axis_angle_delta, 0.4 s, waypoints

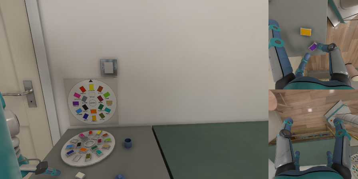R 360 -453 404, 0 0 -100, 0 100 0, 126, tips 0 -73 123, 72 0 123, 0 72 123, -72 0 123. L 65 459 32, 0 0 -100, 4 -100 0, 29, tips 0 21 124, 96 0 108, 0 -21 123, -96 0 108. Base. Head 49 15. Camera 137 70 397, 64 73 -25, 75 -66 0

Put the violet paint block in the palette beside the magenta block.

right position: 0.0 0.0 0.0
left position: 0.0 0.1 -0.2; rotation: 0.49 0.70 -0.52 0.1; gripper: 3.8; thumb: 0.0 0.5 -0.1; index: -0.1 0.0 0.1; middle: 0.0 -0.4 0.0; ring: 0.0 0.0 0.0
base: 0.0 0.0 0.0
